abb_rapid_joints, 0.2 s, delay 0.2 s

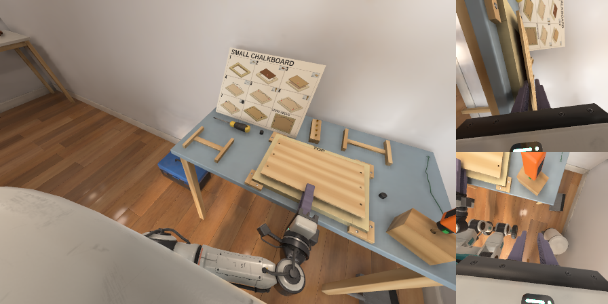R joints 93 94 -72 126 102 -107 -146, 297 -412 223, 0 0 -100, -1 -100 0, 30. L joints 18 -1 -76 82 -69 -69 1, 492 -93 42, 99 -9 -7, 7 -1 100, 16. Torso joints 341. Base. Head 24 48. Camera 142 32 528, 61 27 -75, 41 -91 0
T_ROB_R: MoveAbsJ [93.0,94.2,-72.4,125.6,102.0,-106.7,-146.5], vmax, fine, tool0;
T_ROB_R: g_MoveTo 30.1;
T_ROB_L: MoveAbsJ [18.0,-1.0,-75.9,82.2,-69.2,-69.4,0.8], vmax, fine, tool0;
T_ROB_L: g_MoveTo 15.8;
Set_torso [340.9];
Set_base [0.0,0.0,0.0];
Set_head [24.1,48.2];

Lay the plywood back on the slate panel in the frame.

T_ROB_R: MoveAbsJ [93.0,94.2,-72.3,125.6,102.1,-106.8,-146.5], vmax, fine, tool0;
T_ROB_L: MoveAbsJ [17.0,0.6,-79.6,85.7,-69.4,-73.5,0.6], vmax, fine, tool0;
T_ROB_L: g_MoveTo 15.6;
Set_base [0.1,-0.1,0.0];
